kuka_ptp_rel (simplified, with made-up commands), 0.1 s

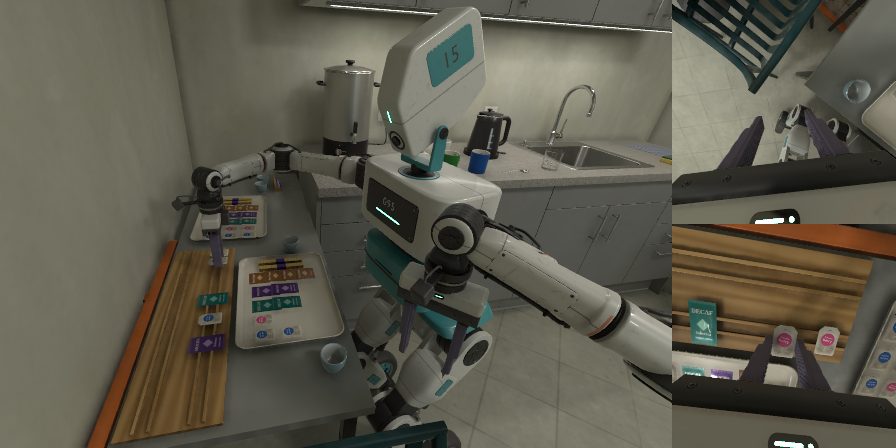R joints 91 50 -89 84 -90 92 -132, 525 -314 51, 0 0 -100, -25 -97 0, 38. L joints 123 82 -91 137 -63 107 -89, 264 308 167, 0 0 -100, 51 -86 0, 70. Torso joints 229. Base. Camera 616 592 650, -42 -77 -48, -89 46 5

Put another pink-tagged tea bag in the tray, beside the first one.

R: PTP_REL {A1 -0.05, A2 -0.69, A3 0.22, A4 3.06, A5 0.12, A6 0.14, A7 3.75}
R: GRIP(35.4)
